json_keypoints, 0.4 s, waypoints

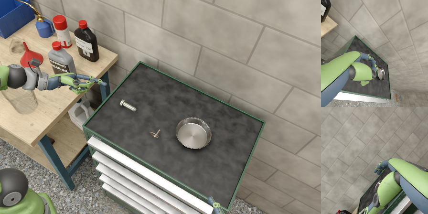R 578 0 256, -15 98 -11, 99 16 6, 118, tips 15 -28 141, 23 110 144, 6 110 144. L 362 462 250, 70 -70 -17, -61 -70 37, 0, tips 35 -91 108, 30 -119 144, 5 -30 67. Camera 400 -144 1031, 20 53 -82, 96 -26 7
{"right": {"points": [595.8, -117.9, 269.0, 509.8, -10.7, 252.3, 646.0, 10.9, 260.3], "thumb": [15.1, -27.7, 140.8], "index": [23.2, 110.2, 143.8], "middle": [6.2, 110.4, 143.8]}, "left": {"points": [278.3, 545.2, 269.7, 356.0, 454.7, 253.2, 368.1, 468.7, 245.8], "thumb": [35.0, -91.4, 107.8], "index": [29.5, -119.4, 143.6], "middle": [5.4, -29.8, 67.4]}}

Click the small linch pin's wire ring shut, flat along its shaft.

{"right": {"points": [596.3, -117.8, 268.5, 510.2, -10.7, 251.9, 646.4, 11.0, 260.0]}, "left": {"points": [410.0, 436.4, 225.6, 462.2, 336.9, 182.3, 475.0, 349.5, 173.4], "thumb": [35.0, -91.3, 107.8], "index": [29.6, -118.9, 143.9], "middle": [5.4, -30.0, 67.7]}}
